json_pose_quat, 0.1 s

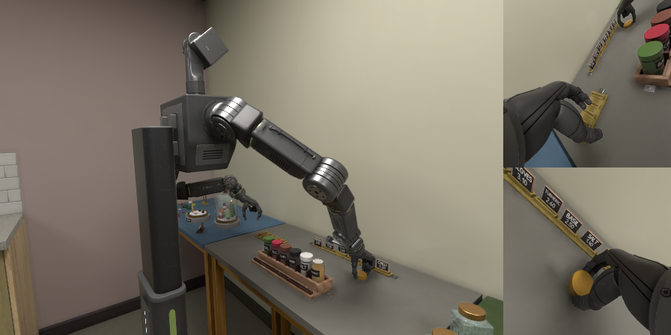R 516 -324 834, 0 0 -100, 100 -1 0, 42, tips 13 12 104, 20 66 105, 6 66 105, -8 34 55, -18 33 50. L 373 167 957, 0 0 -100, -87 50 0, 45, tips 13 -10 105, 20 -68 105, 6 -68 106, -9 -34 55, -18 -33 50. Base. Camera -328 -899 1341, 55 83 -11, 83 -56 -3
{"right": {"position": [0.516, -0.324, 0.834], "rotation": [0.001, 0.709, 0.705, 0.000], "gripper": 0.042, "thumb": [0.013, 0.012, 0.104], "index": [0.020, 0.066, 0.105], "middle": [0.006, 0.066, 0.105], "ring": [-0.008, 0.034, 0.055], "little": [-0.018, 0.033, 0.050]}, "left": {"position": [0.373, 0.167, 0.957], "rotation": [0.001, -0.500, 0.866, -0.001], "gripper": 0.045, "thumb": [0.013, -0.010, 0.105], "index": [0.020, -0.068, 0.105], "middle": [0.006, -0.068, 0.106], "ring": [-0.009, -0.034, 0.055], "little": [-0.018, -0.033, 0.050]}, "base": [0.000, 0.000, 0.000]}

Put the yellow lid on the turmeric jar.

{"right": {"position": [0.516, -0.323, 0.834], "gripper": 0.039, "thumb": [0.013, 0.014, 0.104], "index": [0.020, 0.065, 0.105], "middle": [0.006, 0.061, 0.105], "ring": [-0.008, 0.033, 0.055]}, "left": {"index": [0.020, -0.067, 0.105], "ring": [-0.009, -0.034, 0.056], "little": [-0.018, -0.032, 0.050]}}
